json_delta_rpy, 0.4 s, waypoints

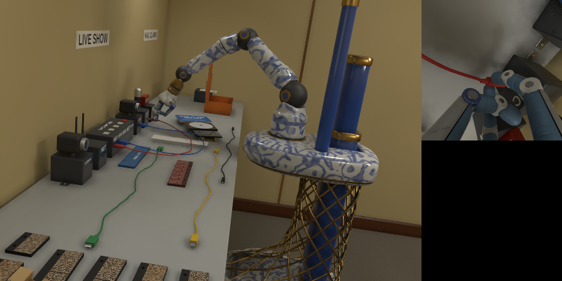R 651 -198 46, 43 -3 -90, 90 -3 43, 18, tips 0 28 102, 11 2 145, -12 2 146. Base. Camera 253 1697 508, 7 -96 -27, -99 -10 12

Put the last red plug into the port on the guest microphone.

{"arm": {"position": {"x": 2.7, "y": -0.1, "z": 0.4}, "rotation": {"roll": 0.3, "pitch": -0.1, "yaw": 0.6}, "grip": 0.02, "thumb": {"thumb_x": 0.0, "thumb_y": -0.1, "thumb_z": -1.3}, "index": {"index_x": -14.1, "index_y": -0.3, "index_z": -6.4}, "middle": {"middle_x": 14.2, "middle_y": 0.0, "middle_z": -6.0}}, "base": {"forward": 0.0, "left": 0.1, "turn_left": 0.0}}
